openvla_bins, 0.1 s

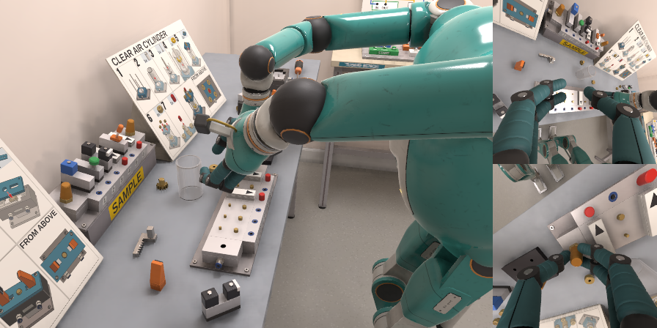R 18 -15 1016, -2 84 54, -63 41 -66, 8, tips 0 -13 145, 12 12 146, -12 12 146. L -48 -5 672, -47 23 85, 19 -92 35, 26, tips 0 22 145, 12 -21 146, -12 -20 146. Base. Camera 1438, 0 -85 -53

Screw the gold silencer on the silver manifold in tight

128 128 128 128 162 150 0 128 128 128 128 128 128 128 128 128 128 128 128 128 128 128 52 128 128 128 128 128 128 128 128 128 128 128 128
